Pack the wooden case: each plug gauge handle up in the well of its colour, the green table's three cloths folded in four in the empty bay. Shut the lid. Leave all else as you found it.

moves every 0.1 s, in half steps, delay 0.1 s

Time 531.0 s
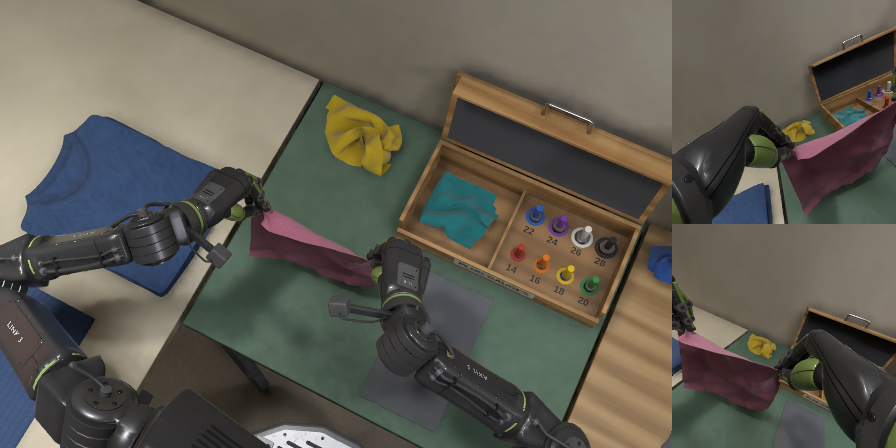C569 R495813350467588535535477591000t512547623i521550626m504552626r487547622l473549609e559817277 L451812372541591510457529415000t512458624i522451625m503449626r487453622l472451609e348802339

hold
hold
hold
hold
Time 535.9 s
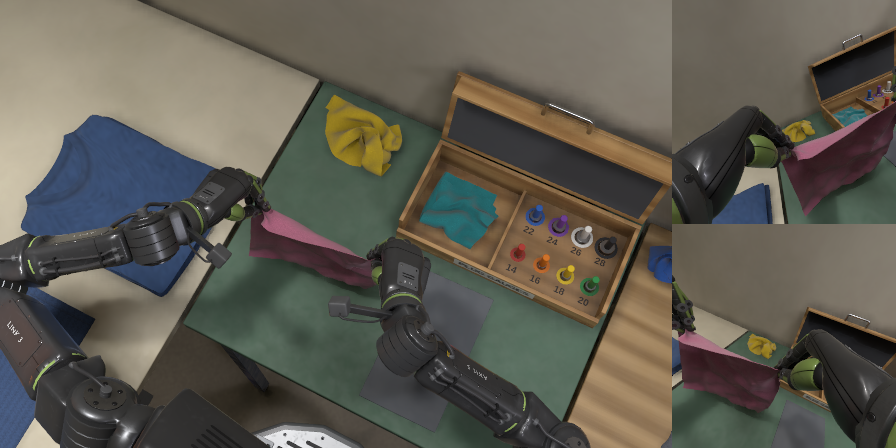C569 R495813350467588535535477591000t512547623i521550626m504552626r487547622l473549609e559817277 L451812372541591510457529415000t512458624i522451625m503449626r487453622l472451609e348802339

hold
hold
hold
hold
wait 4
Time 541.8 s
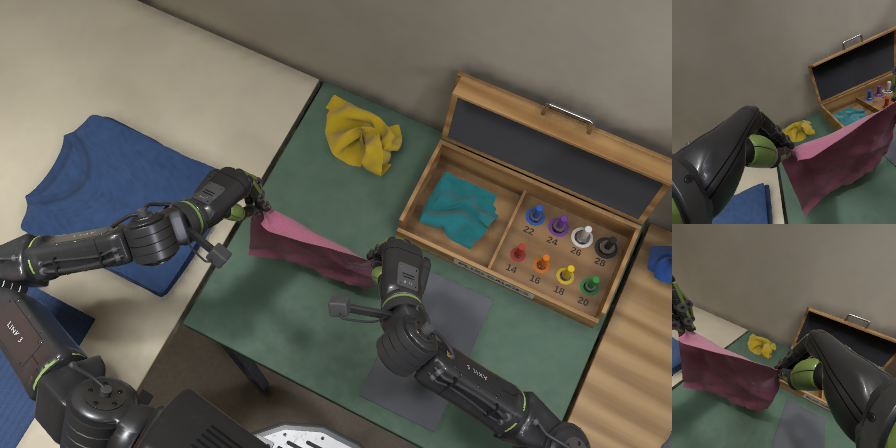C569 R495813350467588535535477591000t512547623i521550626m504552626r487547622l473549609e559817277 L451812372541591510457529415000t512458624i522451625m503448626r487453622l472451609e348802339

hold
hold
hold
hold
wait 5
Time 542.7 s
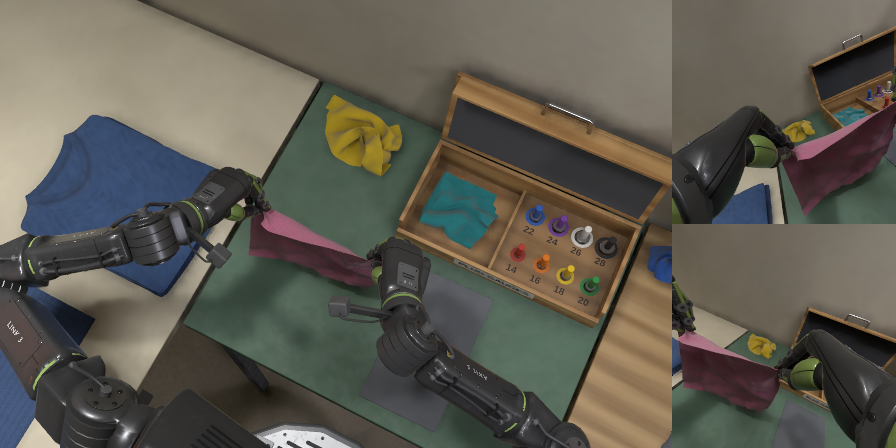C569 R495813350467588535535477591000t512547623i521550626m504552626r487547622l473549609e559817277 L451812372541591510457529415000t512458624i522451625m503448626r487453622l472451609e348802339

hold
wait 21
R500498493 L500498493
R497500488500498500500 L497500488498502501500
R494500480497498499500 L492500481494502502500
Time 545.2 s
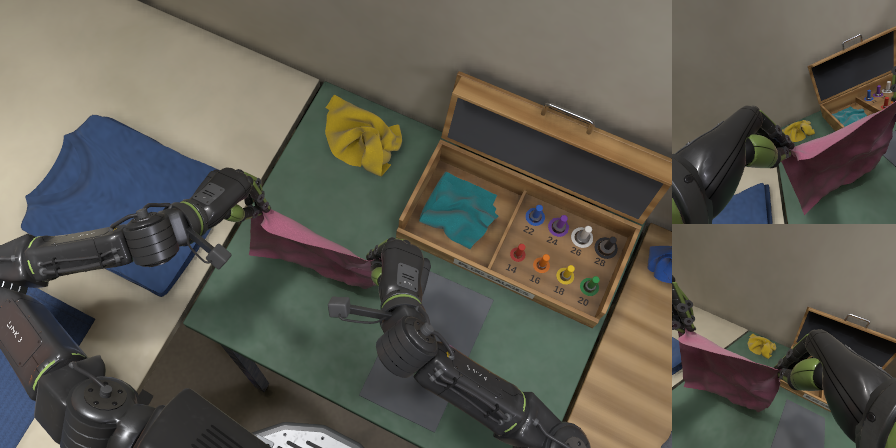C569 R495813350467588535535477591000t512547623i521550626m504552626r487547622l473549609e559817277 L451813372541591510457529415000t512458624i522451625m503448626r487453622l472451609e348802339

R490500475496498501500 L490500475492502503500
R487500470496496501500 L488500472492504503500
R487502467494496502500e505496497 L487500470492504503500
R487502467494496502500 L487502467491504504500
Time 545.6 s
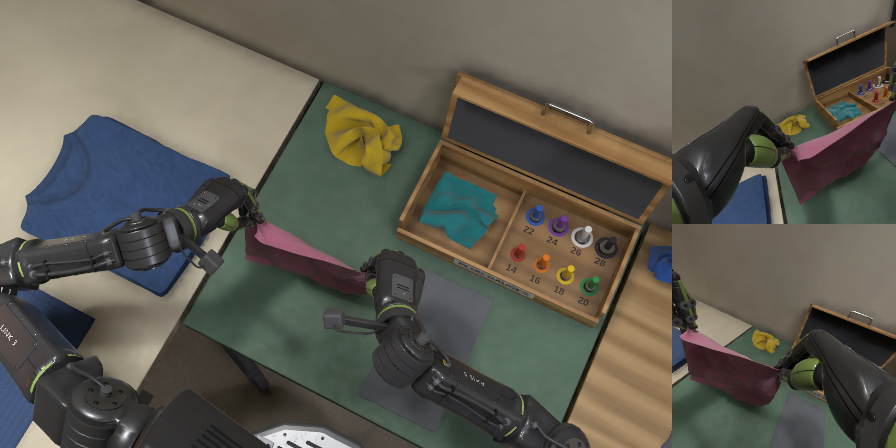C569 R493813345466589532533480592000t512547623i522550626m504552626r487547622l473549609e559817276 L448813367539592505455524414000t512457624i522451625m503448626r487453622l472451609e345800337

R487504467494496502500 L487504467491502504500
R490512471496496501500 L488510472493502505500
R491520477497496502500 L490518478495502503500
R495528486 L494526485497502502500
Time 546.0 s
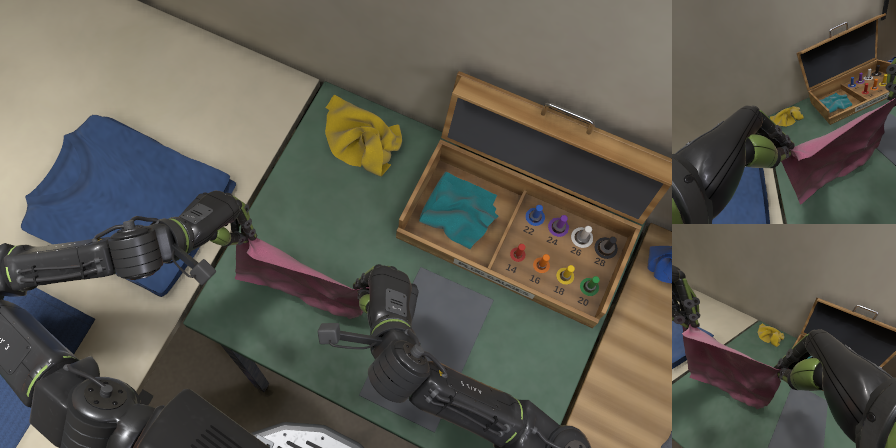C569 R490816338464589527530484594000t512547623i522551626m504552626r487547622l473549609e559817275 L445816360536593498452517414000t512457624i522451625m503448627r487453622l472451609e342796334

R501532494 L500530493
R505530504 L503530505502500499500
R509526513502502499500 L507528514
R511522519504502499500 L511522519503498498500
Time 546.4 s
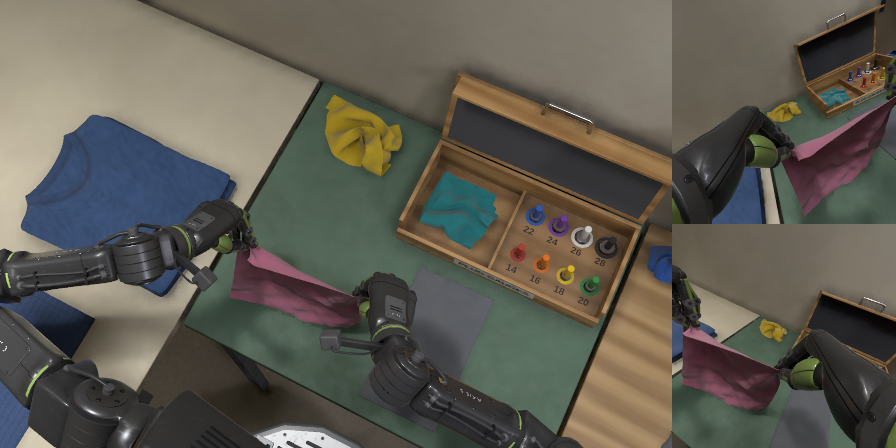C569 R490822338463589526530485594000t513547623i522551626m504552626r487547622l473549609e560821271 L445822360537593497452516414000t512457624i522451625m503448627r487453622l472451609e340796332

R513518523506502498500 L513518523506498498500
R516514523506502498500 L514514524508498497500
R517512525504502499500t507531482m501487493 L514514524507498495500
R515510526504504499500 L513512525507496495500
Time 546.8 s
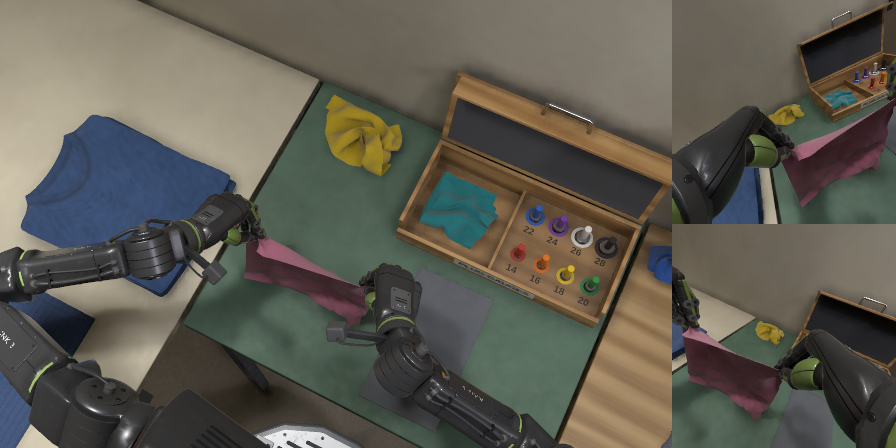C569 R492826343465589529531481593000t512548623i522551626m504553627r487547622l473549609e560824269 L447826365538592501453520414000t512457624i522451625m503448627r487453622l472451609e342800333

R515510526506504498500 L514510527507496495500
R515508526506502498500 L514508527505498497500
R515508526504502499500 L515508526506498498500
R514506524504502499500e502498499 L514506524506498498500
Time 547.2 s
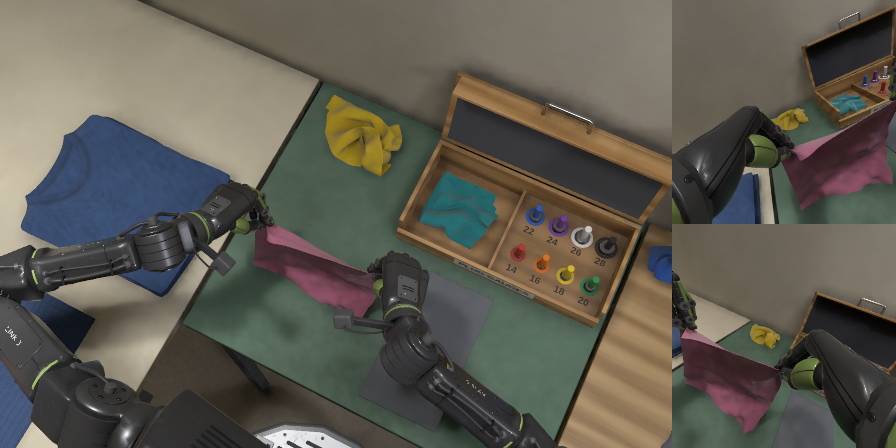C569 R496829350466588533533478592000t512548623i522551626m504553627r487547622l473549609e559825268 L451829373541591505455525414000t512457624i522451625m503448627r487453622l472451609e345805335

R514506520504502499500 L511506519505498497500
R512502514504502499500 L509502513
R506500508 L506500508503498498500
R502498503 L502498503
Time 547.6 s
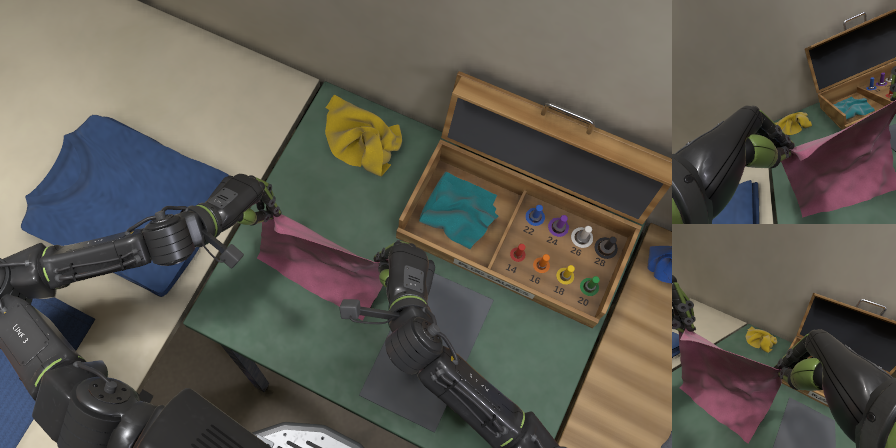C569 R498831355467587536534475591000t512549623i522551626m504553627r487547622l473549609e559825268 L453831377543590508457528414000t512457624i522451625m503448627r487453622l472451609e347808336

R502498499
hold
hold
hold
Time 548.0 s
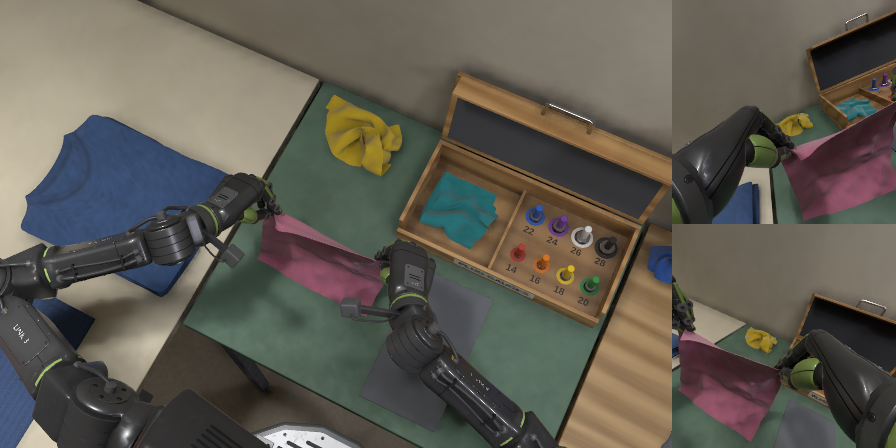C569 R499831356467587536534475591000t512549623i522551626m504553627r487547622l473549609e559825268 L454831378543590509457529414000t512457624i522451625m503448627r487453622l472451609e348809336

hold
hold
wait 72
R501502502502500499500 L501502502
R503506505 L502508506
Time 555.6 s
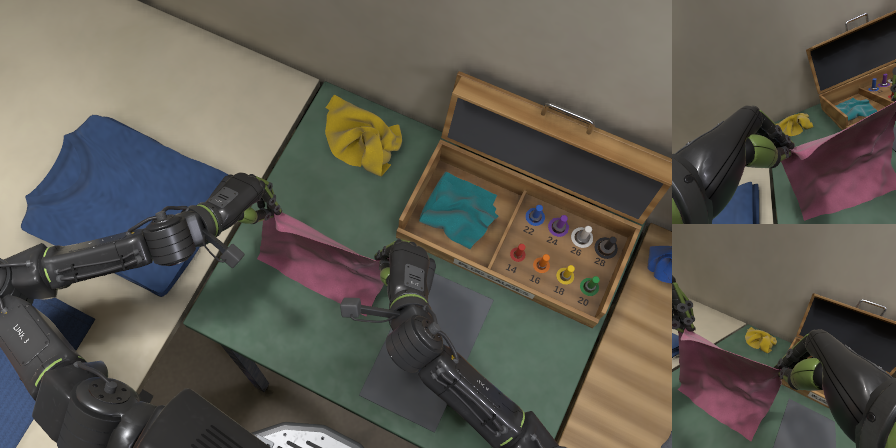C569 R499831356467587536534475591000t512549623i522551626m504553627r487547622l473549609e559825268 L454831378543590509457529414000t512457624i522451625m503448627r487453622l472451609e348809336

R504512509503502501500 L503514512
R505518514 L507518517502498499500
R505522518503500501500 L506524520
R506524520 L506528523503500501500
